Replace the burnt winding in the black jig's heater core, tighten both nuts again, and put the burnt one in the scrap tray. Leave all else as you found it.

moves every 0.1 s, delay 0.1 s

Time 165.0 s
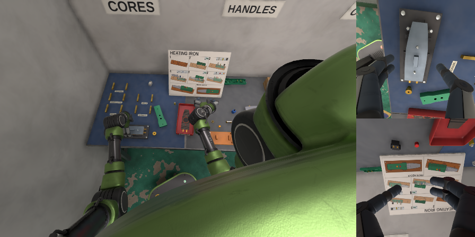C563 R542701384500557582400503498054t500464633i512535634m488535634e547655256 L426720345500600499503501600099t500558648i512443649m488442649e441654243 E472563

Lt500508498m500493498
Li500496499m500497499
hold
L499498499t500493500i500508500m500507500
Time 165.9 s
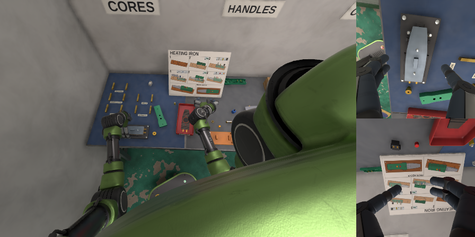C563 R542701384500557582400503498054t500464633i512535634m488535634e547655256 L423718345500600499502501600106t500562646i512439647m488439647e440654243 E472563

L475498500500496500500t500488500i500511500m500512500
L474498500500495500500t500488498i500512498m500512497
L475499500500495500500t500488494i500512494m500512493
L474499500500495500500t500488488i500512489m500513487
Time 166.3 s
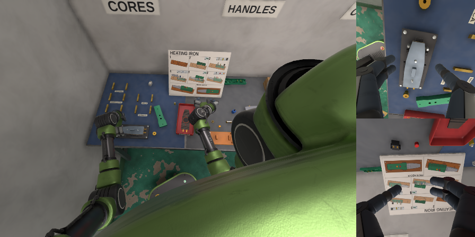C563 R542701384500557582400503498054t500464633i512535634m488535634e547655256 L415718345501600499497501600079t500548645i512452646m488453646e438653245 E472563

L475499500500496501500t500487486i500513486m500512487
L474499500500496501500t500489489i500511489m500511490
L475499500500496501500t500489494i500510494m500510495
L474499500500496500500t500501500i500498500m500499500
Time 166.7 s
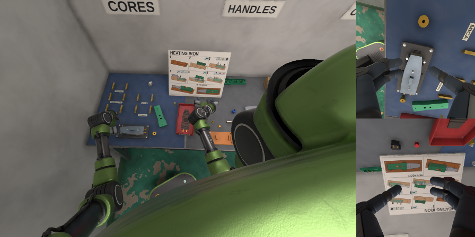C563 R542701384500557582400503498054t500464633i512535634m488535634e547655256 L406718345500600499492501600046t500533631i512469633m488469632e436652247 E472563

L475500500500496500500t500496498i500503499m500503499
L475499500500496500500t500499500i500501500m500501500
L475499500500496500500t500495498i500504498m500504499
L475500499500496500500t500494498i500505498m500504499
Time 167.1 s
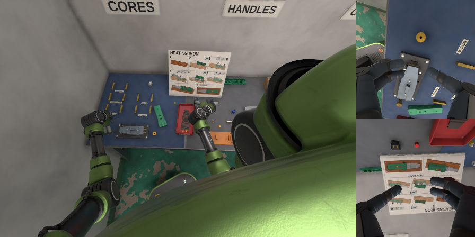C563 R542701384500557582400503498054t500464633i512535634m488535634e547655256 L397718346500600499487501599038t500528629i512472631m488473631e433651250 E472563

L477503500500496500500t500499500i500501500m500501500
L480509500t500498500i500502500m500502500
L485515500500497501500t500501501i500500501m500500501
L488519499t500497499i500502499m500502499
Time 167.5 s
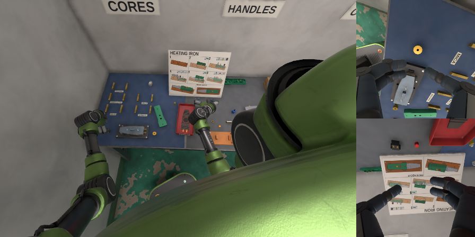C563 R542701384500557582400503498054t500464633i512535634m488535634e547655256 L389719346501600499482502598032t500525629i512475630m488476630e429650253 E472563

L492519499t500500501i500501500m500501500
L495516499
L497512499i500500501m500500501
L499509499
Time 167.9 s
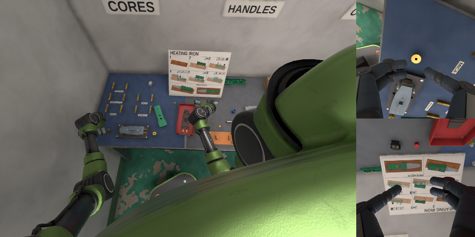C563 R542701384500557582400503498054t500464633i512535634m488535634e547655255 L386725346500600498481502598030t500524629i512476630m488477630e427648255 E472563

L500508499
L500507499
L500506499
L501505499
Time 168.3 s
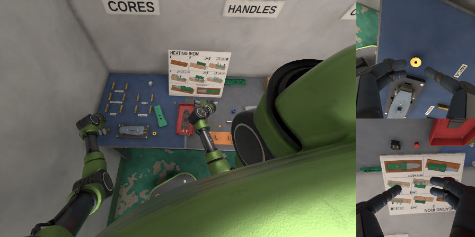C563 R542701384500557582400503498054t500464633i512535634m488535634e547655255 L385729346500600499481501598031t500524630i512476631m488477631e427648256 E472563

hold
hold
hold
hold
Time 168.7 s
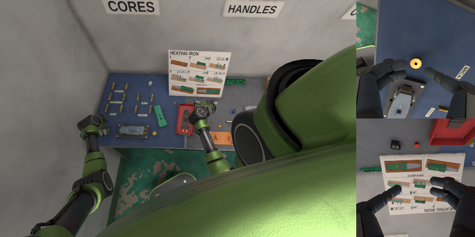C563 R542701384500557582400503498054t500464633i512535634m488535634e547655255 L386730346500600499481501598031t500524630i512476631m488477631e427647256 E472563

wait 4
L499505499
L499511500
L499514500500499500500
L499513500
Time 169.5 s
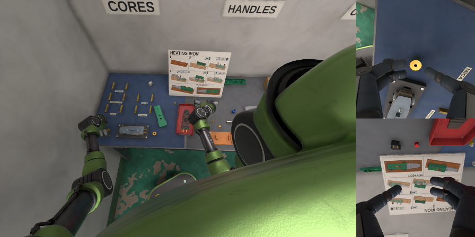C563 R542701384500557582400503498054t500464633i512535634m488535634e547655256 L385732346500600499481501598031t500524630i512476631m488477631e426647257 E472563

L500509499
hold
hold
hold
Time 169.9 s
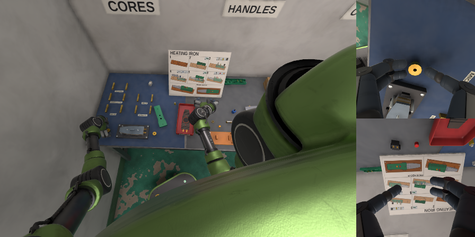C563 R542701384500557582400503498054t500464633i512535634m488535634e547655255 L385735346500600499480501598031t500524630i512476631m488477631e425646259 E472563

Lt500496500i500504500m500505500
Lt500495500i500505500
Lt500495500i500505500m500505500
Lt500495500i500505500m500505500
Lt500495500i500505500m500505500
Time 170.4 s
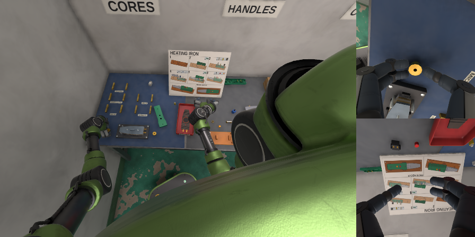C563 R542701384500557582400503498054t500464633i512535634m488535634e547655255 L385736346500600499480501598023t500520630i512480631m488481631e425646259 E472563

Lt500495500i500505500m500505500
Lt500500499i500501500m500503500
Lt500497497i500502498m500502498
Lt500493496i500504497m500504497
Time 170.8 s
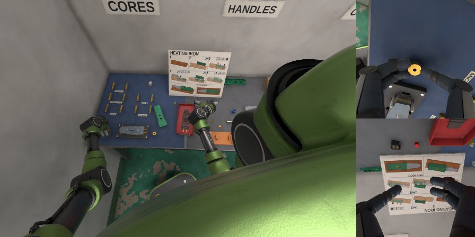C563 R542701384500557582400503498054t500464633i512535634m488535634e547655255 L385735346500600499480501598016t500517630i512483631m488484632e425646259 E472563

Lt500491495i500506497m500506496
hold
hold
Lt500493497i500507497
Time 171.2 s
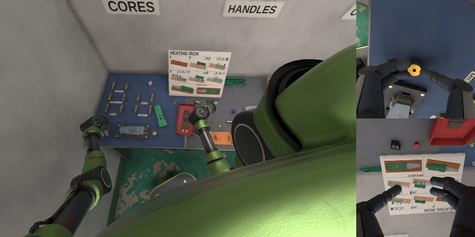C563 R542701384500557582400503498054t500464633i512535634m488535634e547655255 L385736346500600499480501598015t500515628i512483631m488484631e425646259 E472563

hold
hold
L500498499
L500495500
L500484499
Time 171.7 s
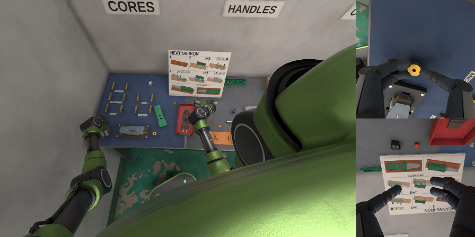C563 R542701384500557582400503498054t500464633i512535634m488535634e547655255 L385735346500600499480501598014t500515628i512483631m488484631e425646259 E472563

L501471499
L501461499500501500500
L505458499
L517465499499504500500
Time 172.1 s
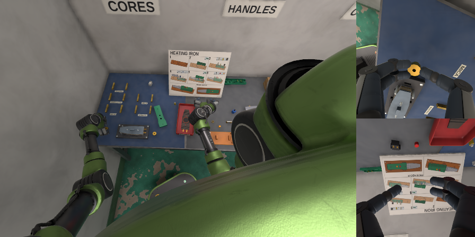C563 R542701384500557582400503498054t500464633i512535634m488535634e547655255 L385726346500600499480501598014t500515628i512483631m488484631e427648256 E472563

L532474499499506500500t500494498i500507496m500507496
L545486498499509499500
L552495497499510499500
L555500497498511499500
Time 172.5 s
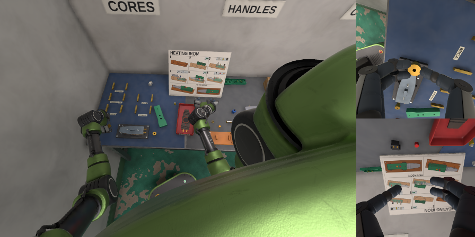C563 R542701384500557582400503498054t500464633i512535634m488535634e547655255 L396718346500600498487502599015t500516629i512483631m488484631e431650251 E472563

L555501498498511500500
L548501498498510500500
L538501498499508500500
L523501498
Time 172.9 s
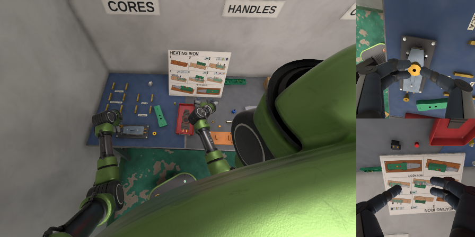C563 R542701384500557582400503498054t500464633i512535634m488535634e547655256 L413719345499600495500505600015t500516629i512483631m488484631e437652248 E472563

L511500499
hold
hold
hold
hold
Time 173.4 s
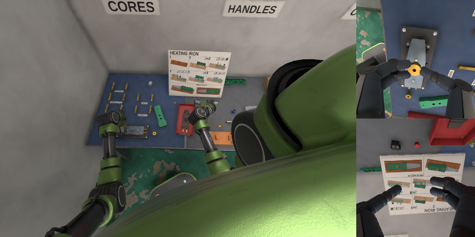C563 R542701384500557582400503498054t500464633i512535634m488535634e547655256 L418719345500600495503505600015t500516629i512483631m488484631e439653247 E472563

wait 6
L501505499
L501510499
L500513499
L500512500
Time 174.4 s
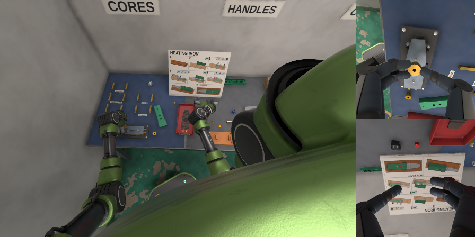C563 R542701384500557582400503498054t500464633i512535634m488535634e547655256 L418720345500600495503505600015t500516629i512483631m488484631e438653247 E472563

L500508500
hold
hold
hold
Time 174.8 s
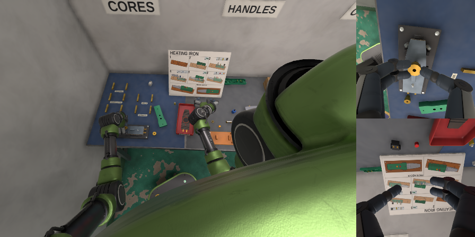C563 R542701384500557582400503498054t500464633i512535634m488535634e547655255 L418724345500600495503505600015t500516629i512483631m488484631e438652248 E472563

hold
L500500499
L499501499
L499503499t500495498i500508495
L500504499
L500505499
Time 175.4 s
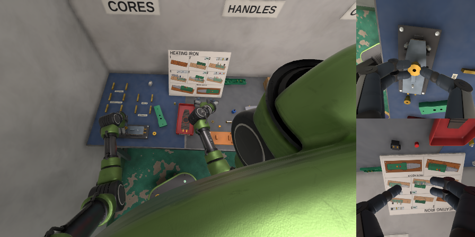C563 R542701384500557582400503498054t500464633i512535634m488535634e547655256 L418724346500600495503505600015t500516629i512484631m488484631e438652248 E472563

hold
hold
L500501499
hold
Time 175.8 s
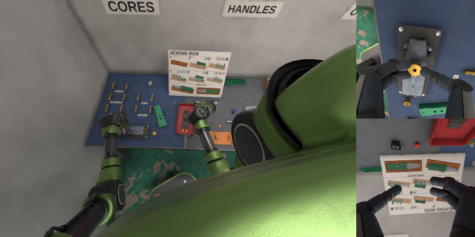C563 R542701384500557582400503498054t500464633i512535634m488535634e547655256 L417726346500600495503505600015t500517629i512484630m488485630e438652248 E472563

hold
L500499499501507500500i500507497
L500499498500516500500
L500499498500533499500
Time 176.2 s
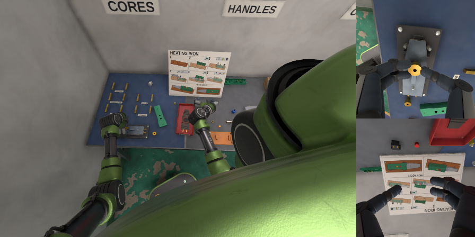C563 R542701384500557582400503498054t500464633i512535634m488535634e547655256 L418726346499600496506504600015t500517629i512484630m488485630e438652248 E472563

L500499498500549500500t500494498i500506497
L500499499500561499500
L500499499501567499500i500505497m500505497
L500499499501569499500
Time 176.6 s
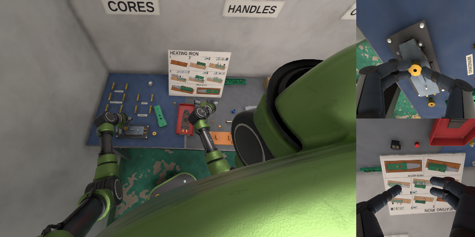C563 R542701384500557582400503498054t500464633i512535634m488535634e547655255 L418726345497600496558506581015t500517630i512484630m488485630e435651252 E472563

L500499499501570499500
R500499499 L500499499500570499500
L500499499499569499500
L500499499499569500500
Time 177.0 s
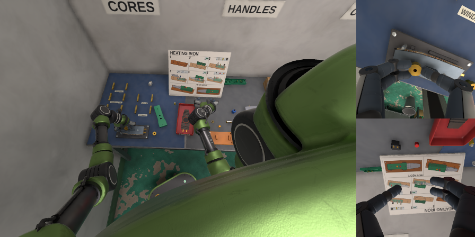C563 R542701384500557582400503498054t500464633i512535634m488535634e547655256 L418726345495600500599505513015t500517630i512484630m488485630e430645263 E472563

L500499499499569500500
L500499499499570500500
L500499499499570499500
L500499499499570500500
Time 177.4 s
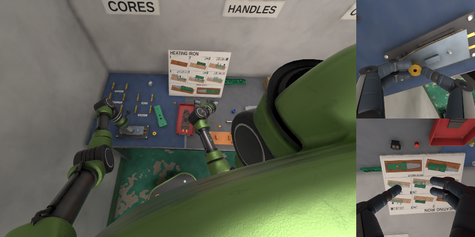C563 R542701384500557582400503498054t500464633i512535634m488535634e547655256 L418726345496600504578506438015t500517630i512484630m488485630e428636276 E472563

L500499499499570500500
L500499499499570501500
L500499499499570501500
L501499499499569501500
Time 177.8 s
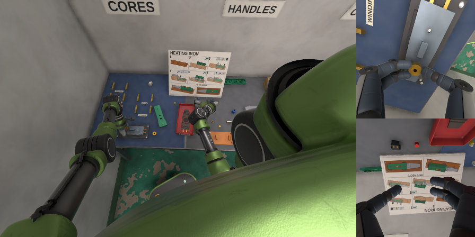C563 R542701384500557582400503498054t500464633i512535634m488535634e547655256 L417726345500600506509506401015t500517630i512484630m488485630e431630285 E472563

L501499499500569501500
L501499499500570501500
L500499499500570501500
L500499499500570501500
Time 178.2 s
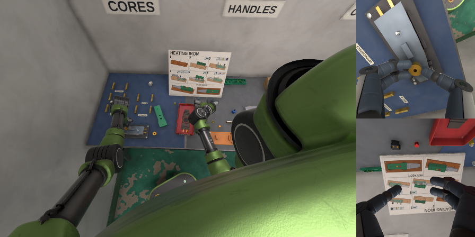C563 R542700384500557582400503498054t500464633i512535634m488535634e547655255 L418726345504600504434506425015t500517630i512484630m488485630e437636278 E472563

L500499499500570502500
L500499499501570502500
L500499499501570501500
L500499499501570501500
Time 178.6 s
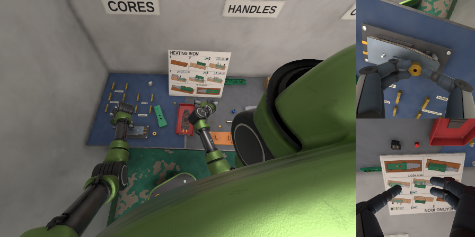C563 R542701384500557582400503498054t500464633i512535634m488535634e547655255 L418726345506600500400506496015t500517630i512484630m488485630e441645265 E472563

L501499498501569501500
L501499498502568501500
L501500498502565501500
L500499499502549501500
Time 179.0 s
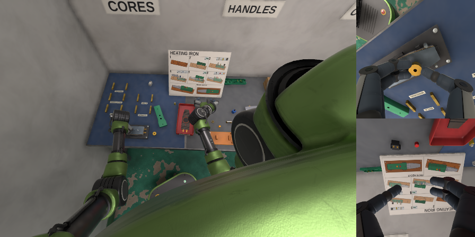C563 R542701384500557582400503498054t500464633i512535634m488535634e547655255 L418726345504600496428506569015t500517630i512485630m488485630e441651253 E472563

L500499499502529501500
hold
Lt500493496i500504498
hold
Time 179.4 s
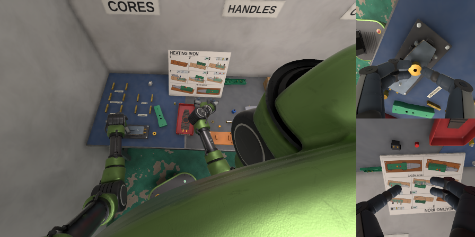C563 R542701384500557582400503498054t500464633i512535634m488535634e547655255 L418726345502600496456504590015t500517630i512484630m488485630e440652248 E472563

hold
Lt500496498i500503499m500503499
L500500499500499500500t500499500i500501500m500501500
L500500499500496500500t500501500i500499500m500499500
L499500499500491500500t500503500i500497500m500498500
L499500499500477500500t500504500i500496500m500496500
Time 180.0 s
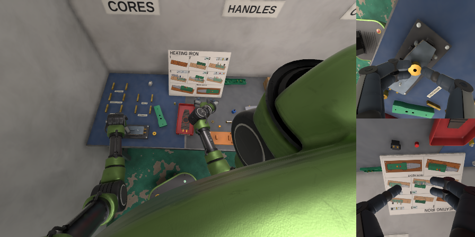C563 R542701384500557582400503498054t500464633i512535634m488535634e547655255 L418726345502600496455504589016t500518630i512484630m488485630e440652249 E472563

L499500499500462500500t500505500i500495500m500494500
L499499499500447500500
L499498500500437500500
L499498500500431500500
